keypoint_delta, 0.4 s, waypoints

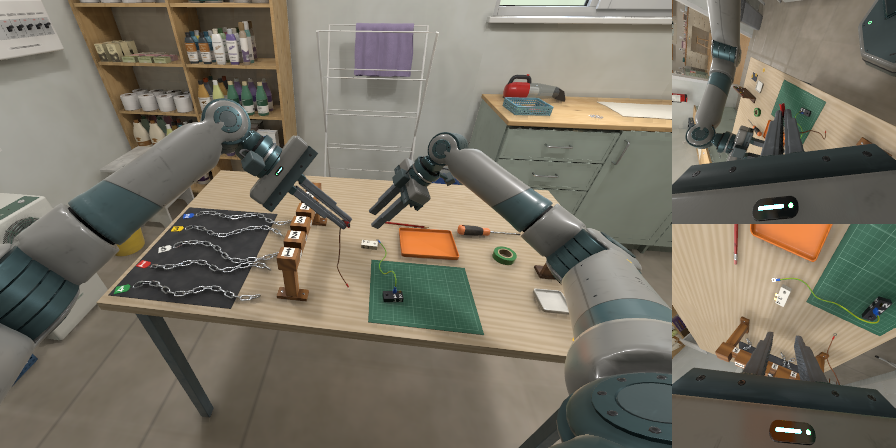R 110 487 678, -54 83 15, 5 21 -98, 40. L 12 342 467, 74 67 -5, -63 66 -42, 4. Camera 632, 0 60 80, 100 0 0

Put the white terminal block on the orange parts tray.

R471556550574542481550520479 L500500500503496502498502498
